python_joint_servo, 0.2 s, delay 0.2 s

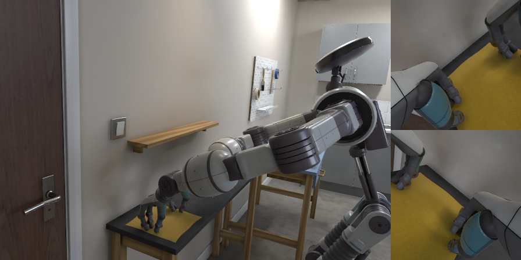R joints 87 -15 -93 65 29 -74 80, 671 416 821, 1 0 -100, 99 17 1, 14, tips 21 38 154, 30 72 155, 6 74 155. L joints 84 80 -89 87 88 -26 -4, 670 611 821, 1 0 -100, -98 18 -1, 16, tips 21 -35 154, 30 -71 155, 6 -72 155. Torso joints 488. Base. Camera 51 1520 1437, 44 -88 -19, -89 -46 6
right.servo_j([1.519, -0.263, -1.615, 1.136, 0.514, -1.297, 1.391])
right.gripper.move(0.014)
right.move_thumb(0.021, 0.038, 0.154)
right.move_index(0.030, 0.072, 0.155)
right.move_middle(0.006, 0.074, 0.155)
left.servo_j([1.474, 1.391, -1.556, 1.524, 1.542, -0.460, -0.063])
left.gripper.move(0.016)
left.move_thumb(0.021, -0.035, 0.154)
left.move_index(0.030, -0.071, 0.155)
left.move_middle(0.006, -0.072, 0.155)
torso.move(0.488)
base.move(0.000, 0.000, 0.000)

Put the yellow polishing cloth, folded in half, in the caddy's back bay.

right.servo_j([1.516, -0.265, -1.620, 1.128, 0.505, -1.290, 1.394])
right.gripper.move(0.000)
right.move_thumb(0.022, 0.048, 0.153)
right.move_index(0.030, 0.063, 0.155)
right.move_middle(0.006, 0.074, 0.154)
left.servo_j([1.467, 1.387, -1.557, 1.515, 1.554, -0.447, -0.077])
left.gripper.move(0.007)
left.move_thumb(0.021, -0.035, 0.153)
left.move_index(0.030, -0.061, 0.154)
left.move_middle(0.006, -0.063, 0.155)
